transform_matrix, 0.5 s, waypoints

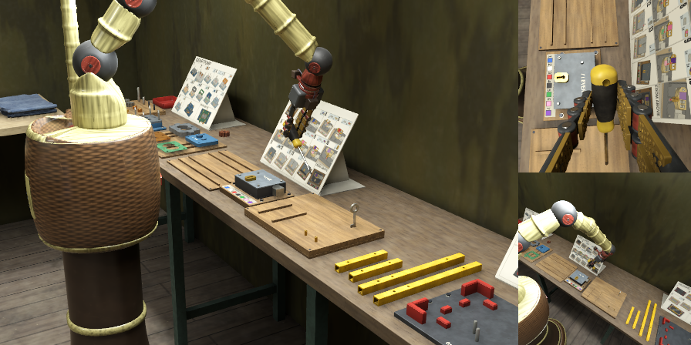R 632 -28 226, -12 48 -87, 97 24 0, 32. Base. Camera -19 -1983 801, 25 91 -33, 96 -27 -1
matrix: -0.212 0.970 -0.117 0.632 0.841 0.242 0.484 -0.028 0.498 0.004 -0.867 0.226; gripper: 0.032
base: 0.000 0.000 0.000

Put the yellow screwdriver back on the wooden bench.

matrix: -0.659 0.751 -0.044 0.648 0.749 0.660 0.056 -0.131 0.071 0.003 -0.997 0.165; gripper: 0.010
